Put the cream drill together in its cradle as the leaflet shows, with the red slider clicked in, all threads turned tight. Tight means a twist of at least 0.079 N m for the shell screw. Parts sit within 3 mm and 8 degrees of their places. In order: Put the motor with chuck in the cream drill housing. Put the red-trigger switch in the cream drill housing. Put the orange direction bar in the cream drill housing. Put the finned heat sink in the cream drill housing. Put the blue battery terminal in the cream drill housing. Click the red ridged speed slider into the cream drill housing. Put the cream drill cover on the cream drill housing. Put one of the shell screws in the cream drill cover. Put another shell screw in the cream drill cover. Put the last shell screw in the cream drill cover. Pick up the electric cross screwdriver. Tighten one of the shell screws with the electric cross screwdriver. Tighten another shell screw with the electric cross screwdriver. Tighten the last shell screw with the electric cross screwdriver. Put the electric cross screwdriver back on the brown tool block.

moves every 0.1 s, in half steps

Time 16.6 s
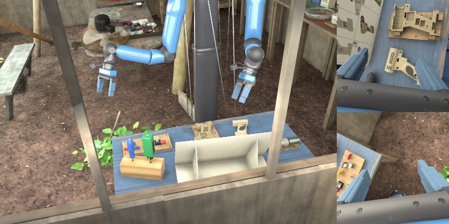C534 R403707599478590461427511567094e488677649 L572707567462584461484535592094e608678666

hold
R504492499 L507496502
R511482494500498500500 L518490504503498497497
R531478483499492501500 L542494512506494494500
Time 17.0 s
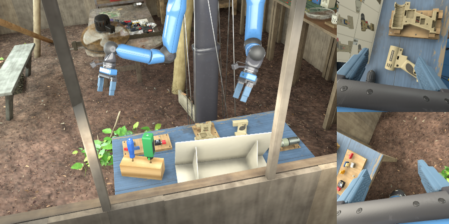C534 R405705598478589461426511566094e488677649 L575705567463585462484534592091e608678666

R558480468497484500500 L570506518510492490494
R580484459497480500500 L592518525514490489500
R591490453497478500500 L601524530514488489496
R595494452497474500500 L603528531514486489500
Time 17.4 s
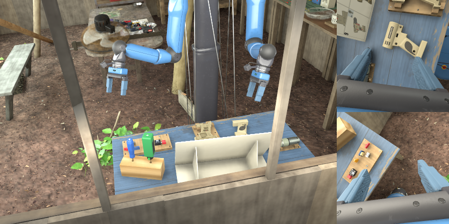C534 R423702589484589456417512554094e496678651 L595710573473591468478527594082e611678668

R595496455496472501500 L601528532516486490496
R595494455496472501500 L600528537516486490500
R595492455496472501500 L599528538516486490496
R595490457494470500500 L599528538516486490500
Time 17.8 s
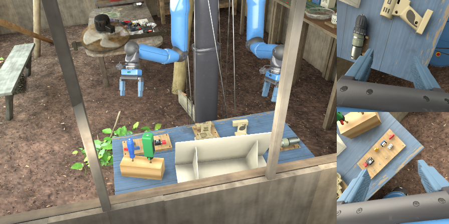C534 R444701579493587451407512535094e504679655 L616716581482595476470518594074e613679671

R597488459494468500500 L600526539516484493496
R598484457493466501500 L598524541516484493500
R597480459491466503500 L597522542516486493496
R597478459490466504500 L597522545514486495500
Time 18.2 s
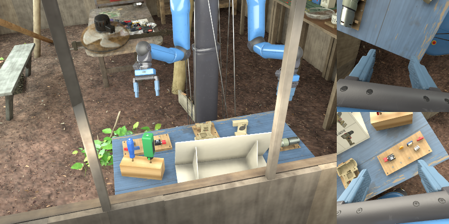C534 R465697570504585447401511510094e508679658 L638721590488598486460508591066e615678671

R597476459490466504500 L597520545514484495496
R594472459489466503500 L597518545514484497500
R594468459487466501500 L596516546514486497500
R594466459486466503500 L596514549513486496500
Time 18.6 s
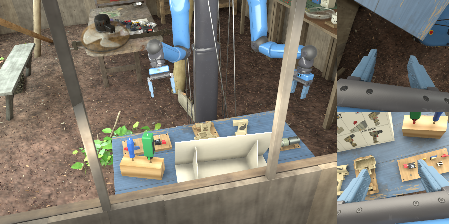C534 R486691561516580442402508484094e508679660 L659725600490599494450500586062e619678669

R594466459484466504500 L596512549511484497500
R591468462483468503500 L596510549511486497500
R588472464483470503500 L596508549510486499500
R568484473486478503500 L594508551510486499500
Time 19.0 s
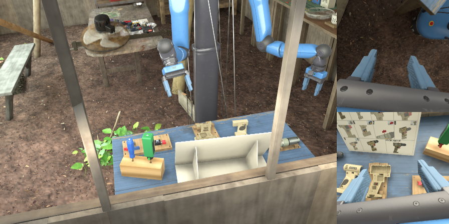C534 R506685554527574438408501461094e507679658 L680727611491600501440494580062e626677666

R541500482492486500500 L594506551510488499500
R520508492496494499500 L594504551509488497500
L593502552507488499500
L588504551507490499500
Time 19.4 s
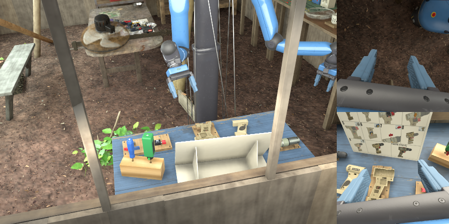C534 R510686552530572437410500457094e507679659 L700728623491599506433489574062e637673664

L583508548506492497500
L565514538503494497500
L538518522503496497500
L517514509
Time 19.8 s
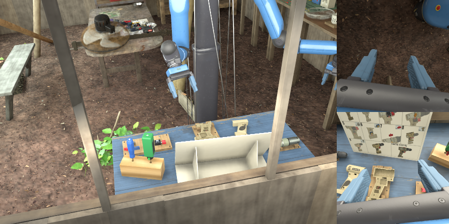C534 R510686552530572437410500457094e507679659 L712732630491599509430488571062e646670663

R499500499
hold
hold
hold
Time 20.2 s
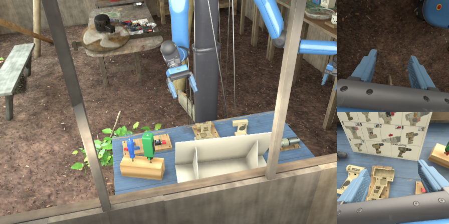C534 R509686552530572437410500457094e507679659 L712732630492599509430488571062e647670663

B501499496
B502496487
B503493474
B505489461
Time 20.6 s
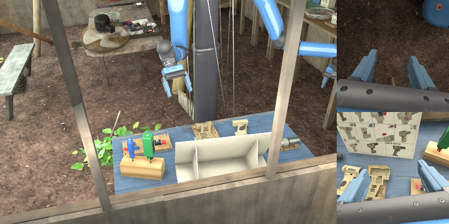C534 R501685553526572436407500463094e504679659 L707732620492599509434488574062e644670658

B507486450
B508483441
B508481433
B509480428
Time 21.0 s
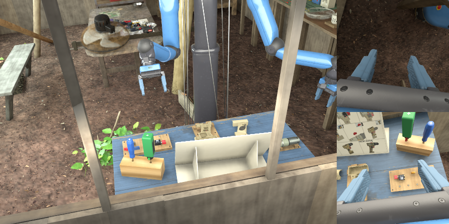C534 R469686560513572432402500481094e493679664 L684732587494599510450488586062e631670638

B509479426
B509479427
B509480429
B508482434
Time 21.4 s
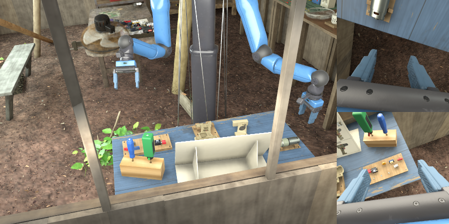C534 R434686577498572431400500503094e481679672 L650732555497599511470488595062e609670616

B507483441
B506486450
B505490462
B504493474
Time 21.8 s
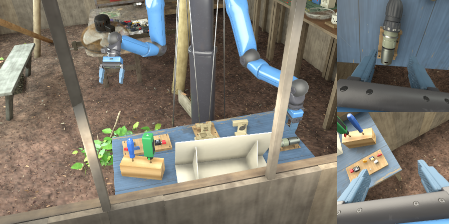C534 R416686590490572432401501515094e474679680 L628732540499599512482488598062e592670604

B502496487
hold
hold
hold
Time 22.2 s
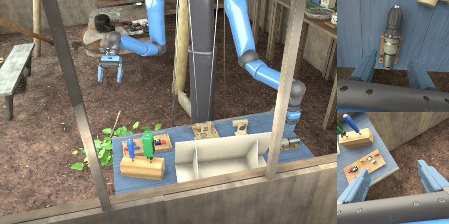C534 R414686592488572432402500518094e473679681 L624732538498599512484488598062e589670603

hold
hold
L503512503
L506528506500498500500
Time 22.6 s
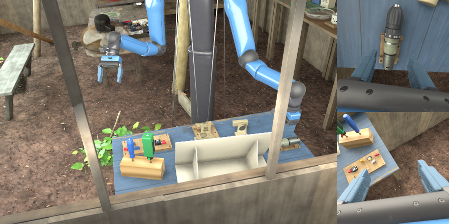C534 R413686592488572432402500518094e473679681 L624734539498599512484488598062e590670603

L508534506
L508532506500498500500
L506518503500498500500
hold
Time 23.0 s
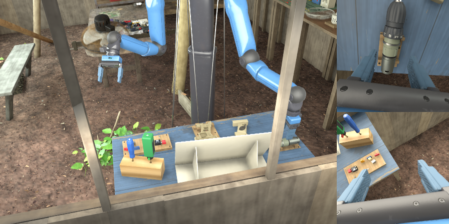C534 R414686592488572432402500518094e473679681 L626739539498599512482488598062e590670603

L500498500
hold
L501502501
L503510503
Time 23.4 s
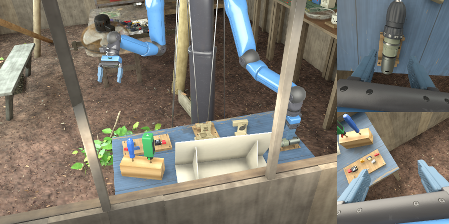C534 R414686592488572432402500518094e473679681 L626740540498599512482488598062e590669603

L504520504500498500500
L506530503
L504536501500498500500
L501538501
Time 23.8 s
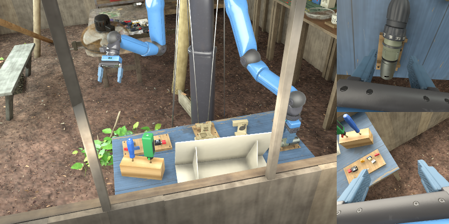C534 R414686592488572432402500518094e473679681 L627746540498599512481488597062e592669602

L500536503
L500532500
L501526499
L500518500
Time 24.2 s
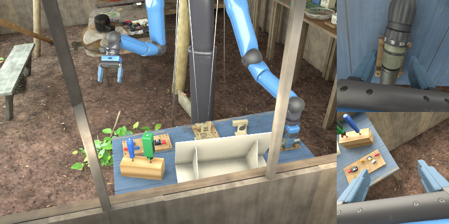C534 R414686592488572432402500518094e473679681 L627753540498599512481488597062e593667600

L499510501
L500504500
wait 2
L500498500500500500460
L500500500500500500460
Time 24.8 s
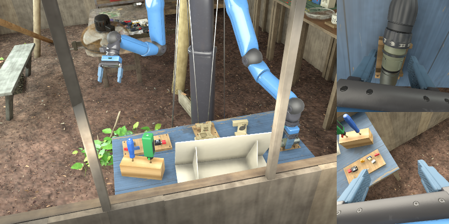C534 R414686592488572432402500518094e473679681 L627755540498599512481488597062e593667599

L500500500500500500460
hold
L500498500500500500460
L500498500500500500490
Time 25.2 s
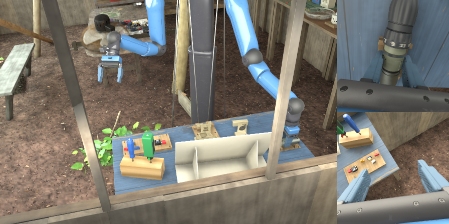C534 R414686592488572432402500518094e473679681 L627755540498599512481488597038e593667599

L500498500500500500490
L500498500500500500490
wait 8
L500484500
L497470500
L483456503497498500500
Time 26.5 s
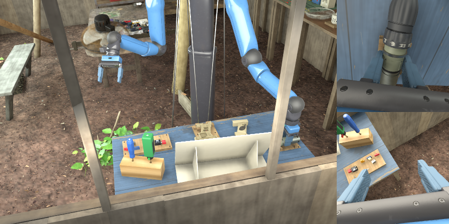C534 R414686592488572432402500518094e473679681 L627753540498599512481488597038e592668600

L465446507
L438448508497496497500
L414458509497494497500
L401468510496494499500
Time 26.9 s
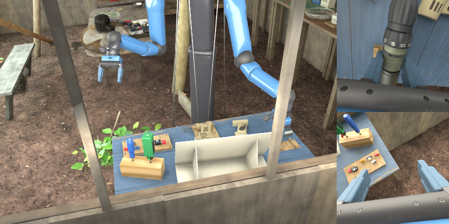C534 R414686592488572432402500518094e473679681 L614742542500600510478491597038e584673610

L400470506494494497500
L400472503493494498500
L400472500494494500500
L401474499494494500500
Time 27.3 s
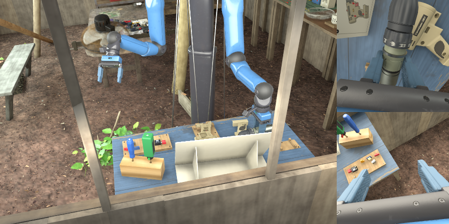C534 R414686592488572432402500518094e473679681 L592736542502600505473496596038e576677618

L400476497493496501500
L397480500494500503500
L395482499496502501500
L395488501497502503500
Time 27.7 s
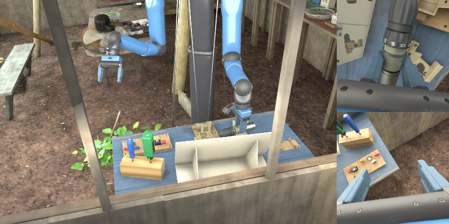C534 R414686592488572432402500518094e473679681 L570732542502600501472500596038e571677622

L395494504497504503500
L398500510499506501500
L399506514500508503500
L405516517500510503500
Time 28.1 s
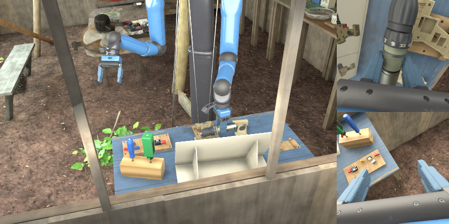C534 R414686592488572432402500518094e473679681 L547733544501600500476500597038e567677622

L418524516500510503500
L446528513
L473524507
L491512503501502501500
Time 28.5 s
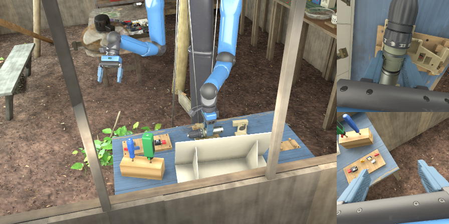C534 R414686592488572432402500518094e473679681 L535738547501600500480500598038e565677622

hold
hold
L500496500
L497496500499500501500
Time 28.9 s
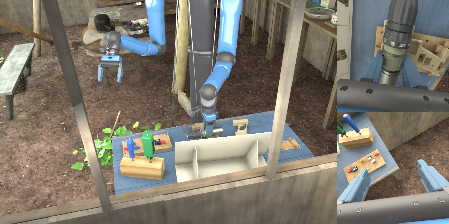C534 R414686592488572432402500518094e473679681 L535739547500600501481499598038e564677621

L484498496
L473502493
L468512490
L466522491
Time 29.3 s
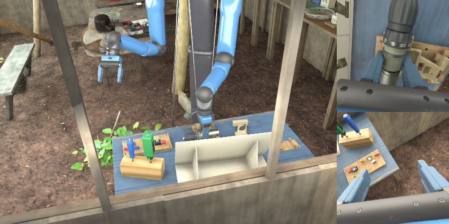C534 R414686592488572432402500518094e473679681 L529742545500600500481500598038e562676618

L479524495
L494522500
L500520500
L501516501
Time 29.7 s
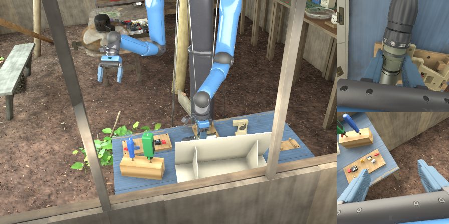C534 R414686592488572432402500518094e473679681 L527748545500600500481500598038e561676616

L501508501
L500504500
L499504499
L499502501
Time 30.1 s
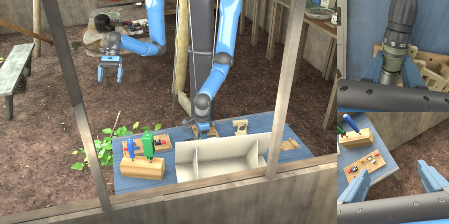C534 R414686592488572432402500518094e473679681 L527750545500600500481500598038e561675616

L503500503
L506498503
hold
L501498501
hold
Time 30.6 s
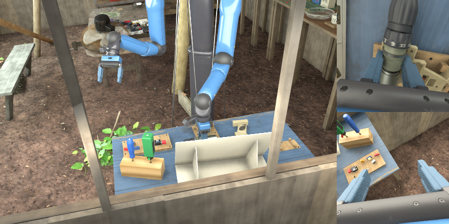C534 R414686592488572432402500518094e473679681 L528750545500600500481500598038e561676616

hold
L500500500499500501512
hold
hold
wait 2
